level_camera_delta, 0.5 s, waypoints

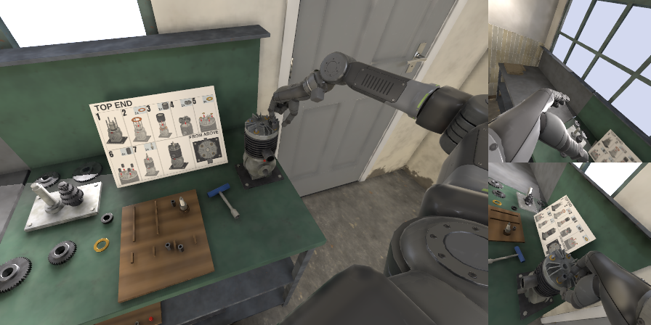R 111 420 599, -10 99 6, -89 -12 45, 10, tips 16 31 124, 15 67 126, 6 44 74, -10 40 66, -21 39 59. L -454 42 -34, 7 43 90, 100 3 -9, 96, tips 15 12 123, 21 -106 124, 4 -106 125, -13 -107 122, -28 -104 102. Base. Head -34 45. Camera 1474, 0 71 70, 100 0 0

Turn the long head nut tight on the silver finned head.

R471498491497494494499t499500500i500497500m500499500r500500500l500500500 L503499505500500500500 B500500499
